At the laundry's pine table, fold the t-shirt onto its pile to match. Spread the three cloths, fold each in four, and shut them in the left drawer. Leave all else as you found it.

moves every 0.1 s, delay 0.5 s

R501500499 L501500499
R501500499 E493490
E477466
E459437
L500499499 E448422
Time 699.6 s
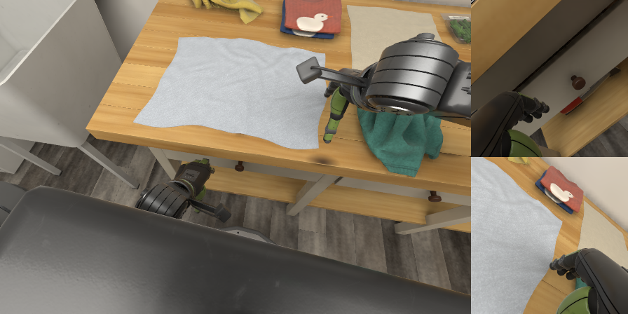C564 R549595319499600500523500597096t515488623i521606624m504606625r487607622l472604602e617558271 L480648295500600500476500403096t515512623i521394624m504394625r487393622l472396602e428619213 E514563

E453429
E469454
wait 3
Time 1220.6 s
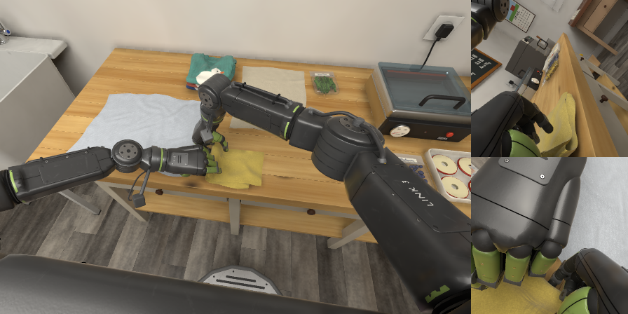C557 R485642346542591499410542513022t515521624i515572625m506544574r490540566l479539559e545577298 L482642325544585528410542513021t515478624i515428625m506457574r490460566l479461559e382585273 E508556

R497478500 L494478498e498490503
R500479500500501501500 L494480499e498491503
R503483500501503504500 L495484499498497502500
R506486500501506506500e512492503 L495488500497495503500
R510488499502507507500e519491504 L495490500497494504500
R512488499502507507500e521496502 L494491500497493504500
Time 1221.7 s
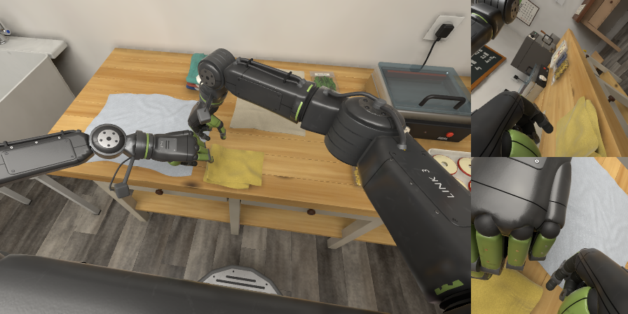C557 R484628348535593498409535520022t515521624i515572625m506544574r490540566l479539559e551569301 L477628325539588528408539506021t515478624i515428625m506457574r490460566l479461559e377572272 E508556

R531494495501507507500 L494494500496494504500
R535495494502507507500e537512485 L493495500496494505500
R538495493502507507500 L493497500497493505500
R541497492502507507500 L494497500497493504500
R543497492502507507500 L494497501497494504500
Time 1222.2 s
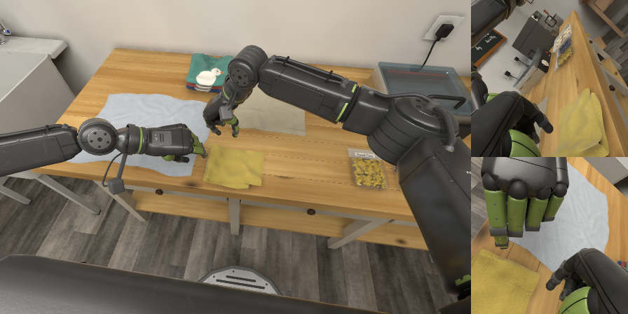C557 R494623347523597497408522534022t515521624i515572625m506544574r490540566l479539559e569569299 L473624327529592527405532492021t515478624i515428625m506457574r490460566l479461559e375566271 E508556

R542498492501506506500 L494498501498494504500
R537499493501505505500 L494499500498495503500
R527500494500504504500 L496500499498497502500
R518500495500502502500 L497500499499498501500
R509500497500501501500 L499500499
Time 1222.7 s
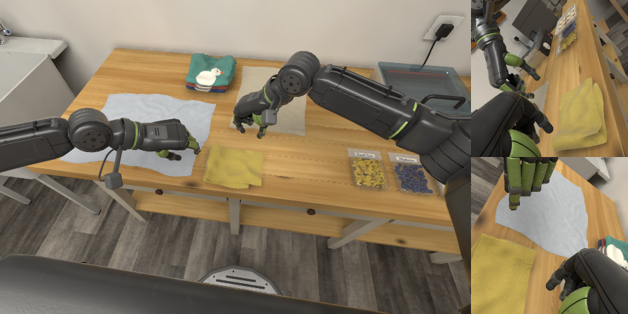C557 R512620345509600499412509546022t515521624i515572625m506544574r490540566l479539559e591574290 L468622328518595524405523479021t515478624i515428625m506457574r490460566l479461559e374563270 E508556

hold
hold
hold
hold
hold
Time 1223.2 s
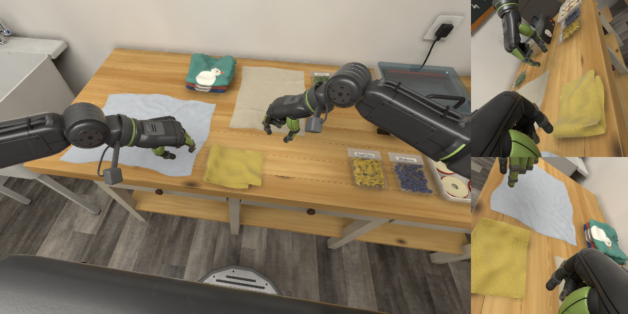C557 R528619342500600500416500553022t515521624i515572625m506544574r490540566l479539559e606576279 L465622329512597522406518471021t515478624i515428625m506457574r490460566l479461559e373562269 E508556

R499500499
hold
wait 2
R499501497500502500500t500488500i500512500 L501500498500499500500
R498501496501505500500
R496503495501509500500 L500500499500499500500
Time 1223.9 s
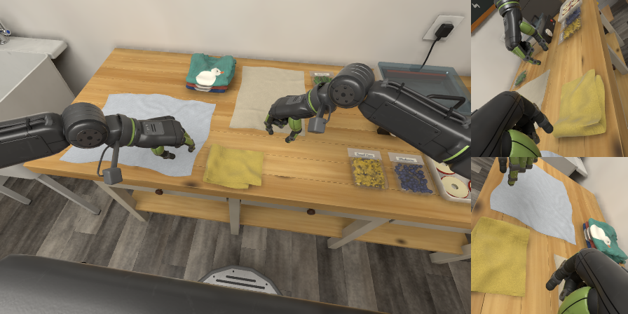C557 R529619342500600500416500554022t515521624i515572625m506544574r490540566l479539559e606576279 L464622329512597522406518471021t515478624i515428625m506457574r490460566l479461559e373562269 E508556

R495504494500513500500 L500500499500498500500
R493506493500516500500 L499500499
R493507492500517500500 L499500499499498500500
R493509492501518500500e493505504 L498500500499497500500
R493510493501519500500e490508505 L498500500
R493509494501518500500 L497499499500498499500
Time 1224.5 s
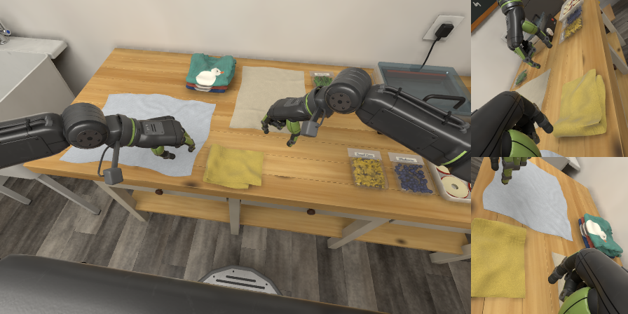C557 R528620341500600500421500562039t515510624i515584625m506544574r490540566l479539559e607576278 L464622329511597522407518469021t515478624i515428625m506457574r490460566l479461559e373562269 E508556

R493510493500518500500 L497499500500497499500
R493511493500518500500 L496499500
R493512493500519500500 L496500500500498500500
R495512494501519500500 L495499501500497500500
R495513494501518500500 L495499501
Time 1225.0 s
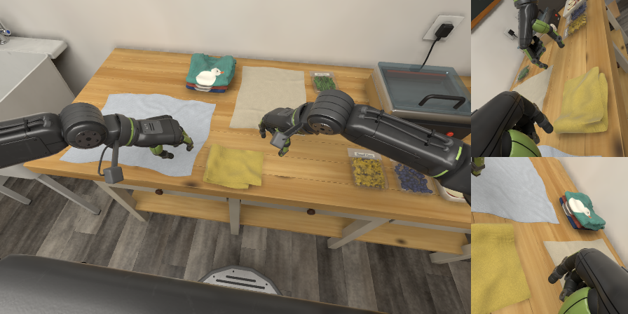C557 R524624338500600501446499584039t515509624i515584625m506544574r490540566l479539559e605579279 L463621329511597521408518466021t515478624i515428625m506457574r490460566l479461559e373562269 E508556

R494514495500518500500 L494499501499498499500
R495514495500518500500 L494499501499497499500
R495514495500517500500 L492498502499496499500
R495515495501514500500 L490498503499495499500
R495517495500511500500e485509502 L484497505498493498500
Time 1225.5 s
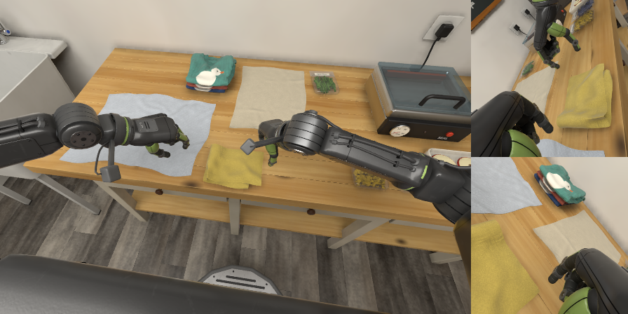C557 R520630336500600501477499597039t515509624i515584625m506544574r490540566l479539559e598587280 L461621330511597521410519461021t515478624i515428625m506457574r490460566l479461559e372561267 E508556

R496518495500509500500 L481496507498492497500
R498517497500506500500 L484497505499493498500
R499516498 L491499502499496499500
R501512498500501500500 L496500500500498500500
R502508499 L499500499500499500500
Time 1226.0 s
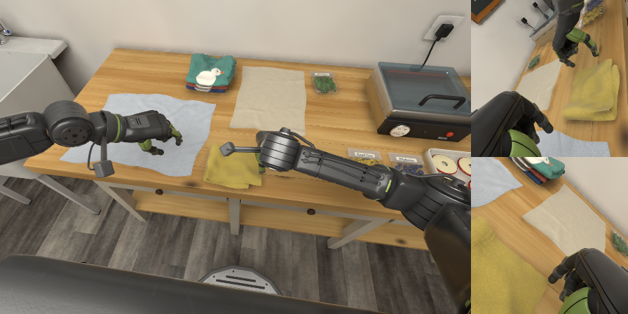C557 R517638334500600501506499600039t515509624i515584625m506544574r490540566l479539559e589596280 L456620332512597520413520455021t515478624i515428625m506457574r490460566l479461559e371560264 E508556

R501504499
Rt500500501
hold
Rt501501501
L501500499
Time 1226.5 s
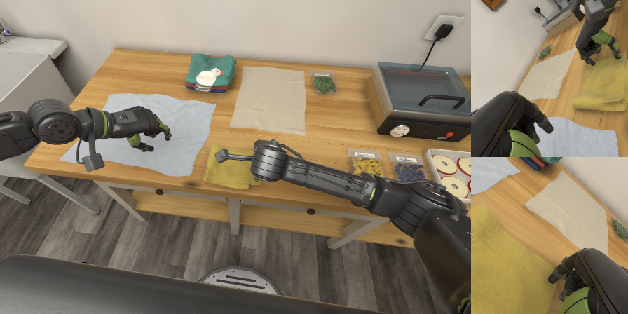C557 R516646333500600501514499599040t515509624i515584625m506544574r490540566l479539559e586600279 L449619335513597519418521447021t515478624i515428625m506457574r490460566l479461559e370558260 E508556

hold
hold
Rt500503500i500495500
hold
Ri500495500
Rt500504500i500495500
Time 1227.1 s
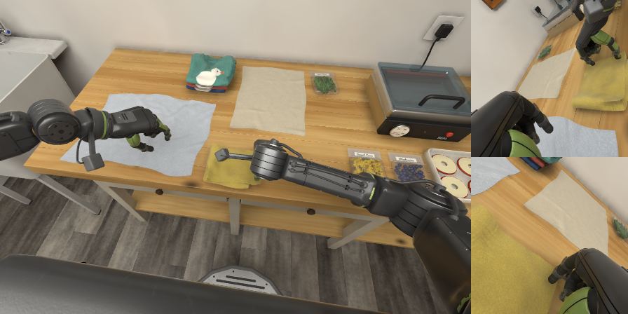C557 R516646333500600500514500599040t515509625i515584625m506544574r490540566l479539559e585600280 L449619335513597519418521446021t515478624i515428625m506457574r490460566l479461559e370558260 E508556

Ri500495500
Rt501504500i501495500
Ri501495500
Ri500495500
Rt501505500i500495500
Ri500495500
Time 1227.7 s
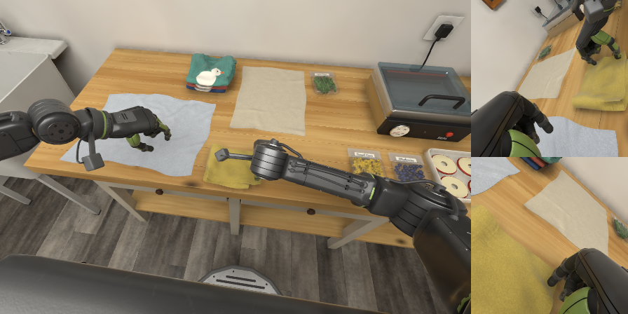C557 R516646333500600500514500599037t514509625i515578625m506544574r490540566l479539559e585600280 L449619335513597519418521446021t515478624i515428625m506457574r490460566l479461559e370558260 E508556

Rt500505500i500494500
Rt500506500i500494500
Ri500494500
Rt501506500i501493500
Rt501506500i501493500
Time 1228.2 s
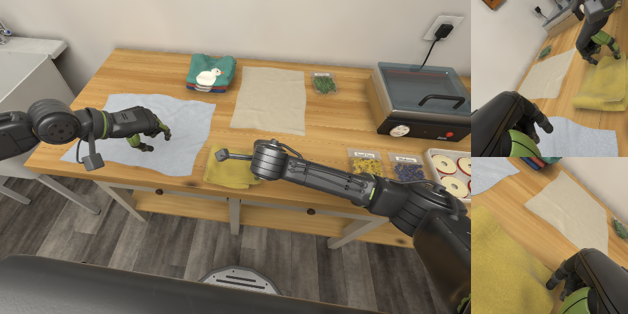C557 R516646333500600501514499599033t515510624i515573626m506544574r490540566l479539559e585600280 L449619335513597519418521446021t515478624i515428625m506457574r490460566l479461559e370558260 E508556

Rt501506500i501493500
Rt500506500i500492499
Rt500506500i501492499
Rt500506500i501493500
Rt501507500i501494500
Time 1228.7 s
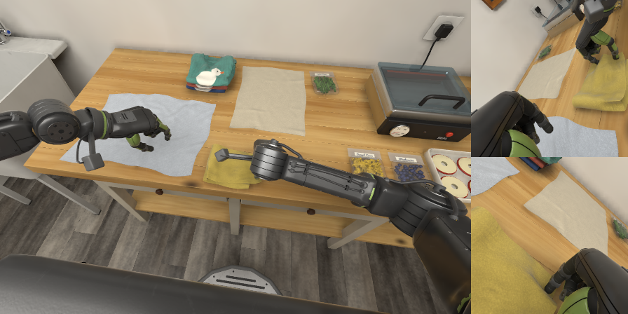C557 R516646334500600501514499599026t515514624i515566626m507544574r490540566l479539559e585600280 L449619335513597519418521446021t515478624i515428625m506457574r490460566l479461559e370558260 E508556

Rt501507500i501494500
Rt500508500i501493499
Rt500508499i501493498
Rt500505499i500497499
Rt501512498i501493497m500500499r500500499l500500499
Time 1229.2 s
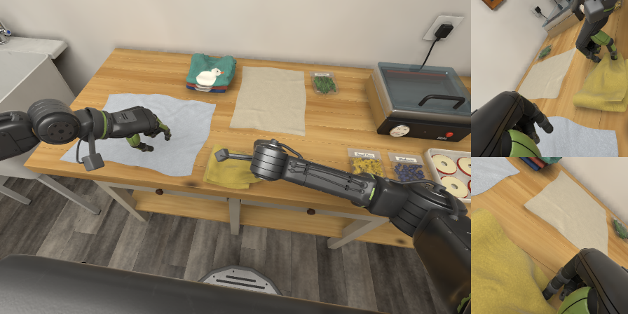C557 R516646334500600501514499599016t515519625i516557626m506544574r490540566l479539559e585600280 L449619335513597519418521446021t515478624i515428625m506457574r490460566l479461559e370558261 E508556

Rt501518496i502489495m500500497r500500497l500500497
Rt502521495i503486494l501500497
Rt502521495i502488494m500500497r500500497
Rm500500497r500500497l501501498
Rm500500497l500500498
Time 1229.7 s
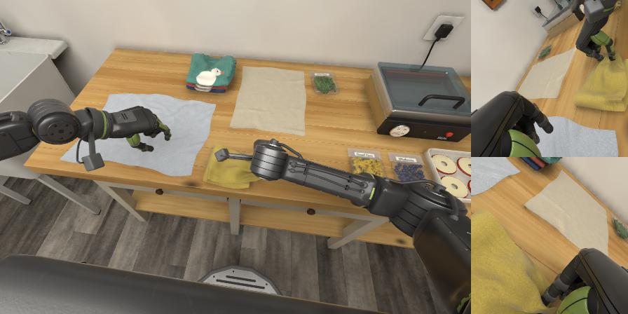C557 R516646333500600500514500599006t515524624i517546624m506544574r490540566l479539559e585600280 L449619335513597519418521446021t515478624i515428625m506457574r490460566l479461559e370558261 E508556

Rt502520494i502486493m500500497r500500497l500500498
Rm500500497r500500497l500500498
Rm500500497l500501498
Rm500500497r499501497l500501498
Rm500500497l500501498
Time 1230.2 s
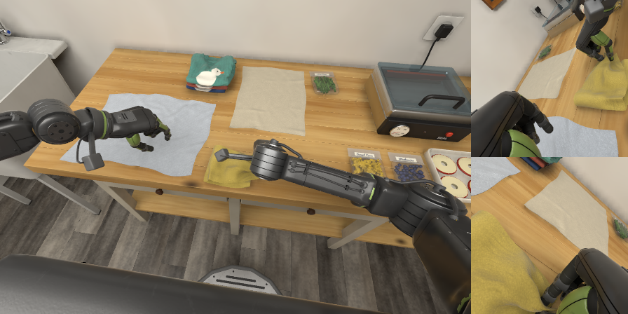C557 R516646333500600500514500599000t514529624i518545623m507544569r491540562l479540555e585600280 L449619335513597519418521446021t515478624i515428625m506457574r490460566l479461559e370558261 E508556

Rm500501498
Rr500501499l500501499
Rm500501499r500502499
hold
hold
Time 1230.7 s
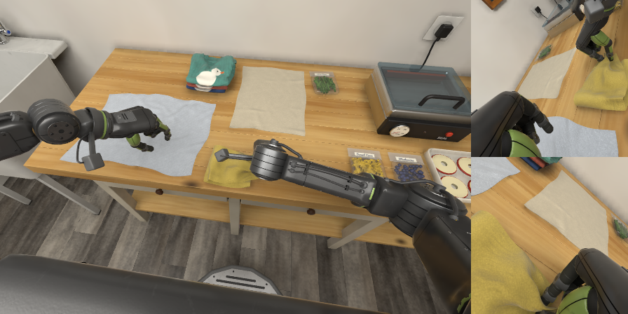C557 R516646333500600501514500599000t514530624i518545624m507544565r490541558l479541552e585600280 L449619335513597519418521446021t515478624i515428625m506457574r490460566l479461559e370558261 E508556

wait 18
R501501498 L498500500500499500500
R500498498500500499500 L495499503500498500500
R497492499500500498500 L490499506499497500500
R494485499500500498500 L486498508499497499500
R492481499500500498500 L483498509499496499500
R491480499500500498500 L482498510499496499500
R489481500499500498500e486489514 L482498510499496499500
R489482500499500498500 L483498510499496500500
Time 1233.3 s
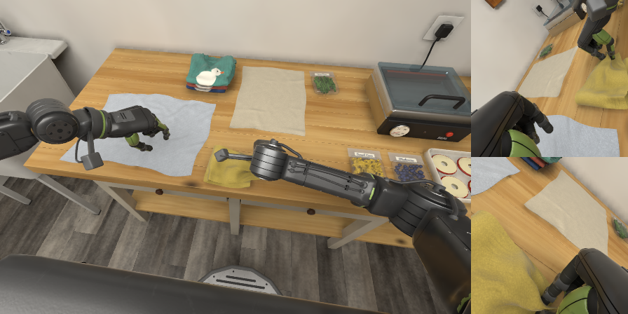C557 R516646333500600500514500599000t515530624i518545624m507545562r490543556l478542551e585600280 L448619336513597519419521445021t515478624i515428625m506457574r490460566l479461559e370557260 E508556

R488482500499500498500 L484498509499496500500
R487482500500500498500 L485498508500497499500
R485481501500500498500 L485498508500497499500
R483481500 L485498508499497499500
R482482500500500499500 L486499507499497499500
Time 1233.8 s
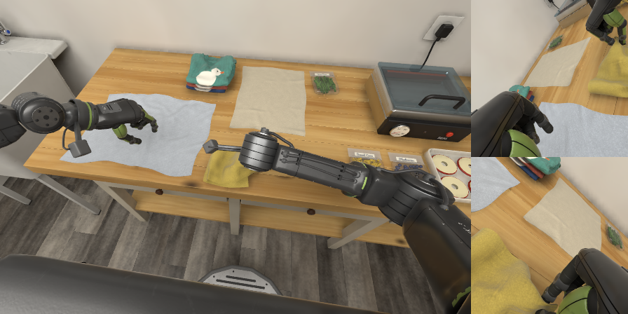C557 R512637333504600500515500599000t515530624i518545624m507545562r490543556l478542551e580597285 L439618341513598517423521440021t515478624i515428625m506457574r490460566l479461559e369556258 E508556

R482484501500500499500 L487499507499497499500
R482487501500500498500 L488498506499497500500
R481489501 L489498505499498500500
R480493501500500499500e479490507 L490499505499498499500
R480496501e481485508 L491500504
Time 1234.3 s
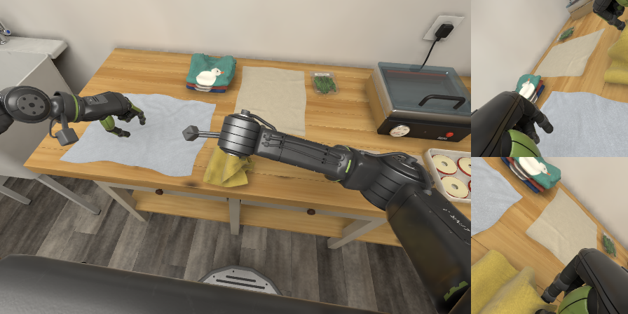C557 R503626334508600499514500599000t515530624i518545624m507545562r490543556l478542551e568591291 L430617347514598516428521434021t515478624i515428625m506457574r490460566l479461559e369556258 E508556

R480497502e482481509 L492500504500498500500
R480498502500500500500e482482508 L493500503
R480499502e480482507 L493500503
R479498502e481483505 L493499503500499500500
R478498502e479482504 L494499503
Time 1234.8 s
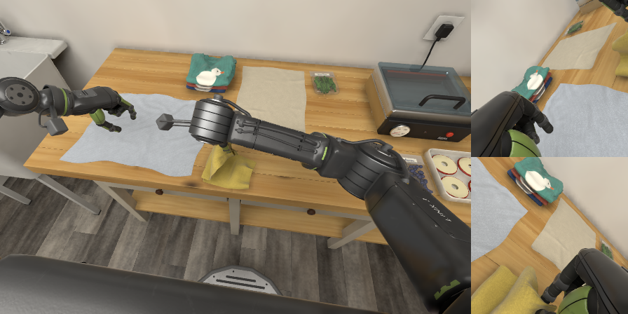C557 R494620335510599498515500599000t515530624i518545624m507545562r490543556l478542551e559588294 L424617350515598515431521431021t515478624i515428625m506457574r490460566l479461559e369556258 E508556

R478499502e478482503 L494500502500499500500
R479499502e479483502 L496500501
R483499502e481489500 L497500500501499500500
R488500500 L499499500
R493500499 L499499499500499500500
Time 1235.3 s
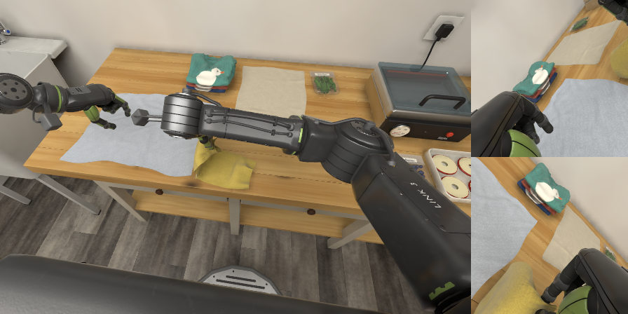C557 R482619337511599498515500599000t515530624i518545624m507545562r490543556l478542551e549578298 L420617353514598515432521429021t515478624i515428625m506457574r490460566l479461559e370556258 E508556

R497500499
hold
hold
R501500498
hold
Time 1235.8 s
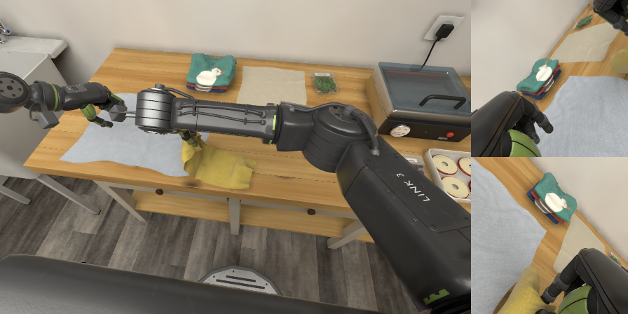C557 R472619339511599498515500599000t515530624i518545624m507545562r490543556l478542551e539571299 L417617354514598516434521428021t515478624i515428625m506457574r490460566l479461559e370556258 E508556

hold
R502500498
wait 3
R504501497
R507502497500501501500
R512503496500502502500
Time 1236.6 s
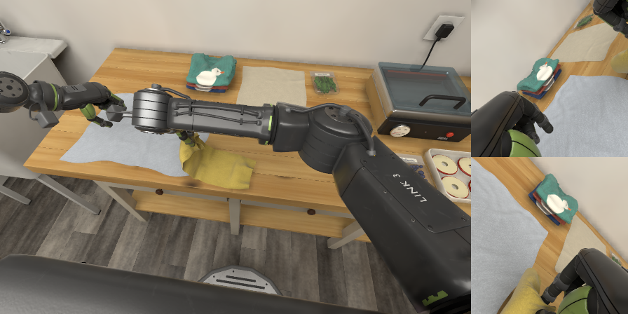C557 R471619339510599498515500599000t515530624i518545624m507545562r490543556l478542551e538571299 L417617355514598515434521428021t515478624i515428625m506457574r490460566l479461559e370556259 E508556

R515504495501502502500
R518506493501503502500
R520507492500503502500
R520508492500503502500
R519508493501502502500
R519510492501502502500
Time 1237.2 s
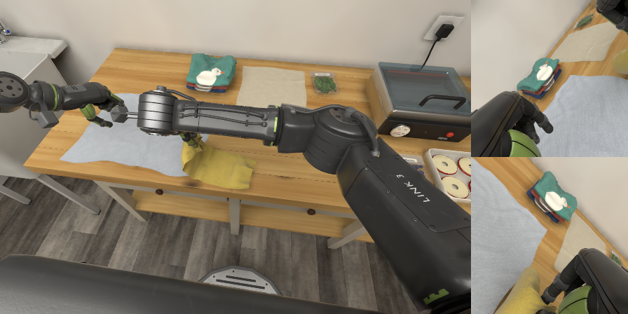C557 R474620339509600498516500599000t515530624i518545624m507545562r490543556l478542551e541572299 L417617355514598515434521428021t515478624i515428625m506457574r490460566l479461559e370556259 E508556

R519510492
R519510492500502501500e518504498
R519510492500502501500
R518511492501502501500
R518512492501502501500
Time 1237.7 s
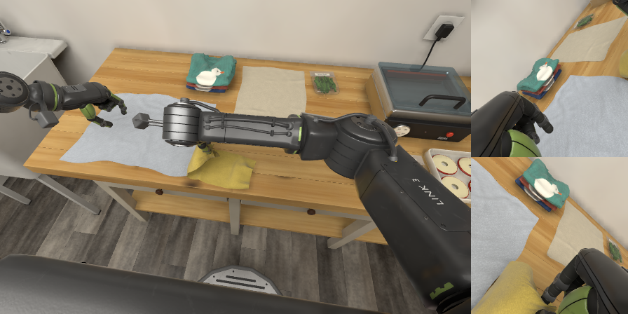C557 R483623336505600499521500598000t515530624i518545624m507545562r490543556l478542551e552577299 L417617355514598515434521428021t515478624i515428625m506457574r490460566l479461559e370556259 E508556

R518511493
R518511493500501502500
R517512494
R517513495501501501500
R516514495
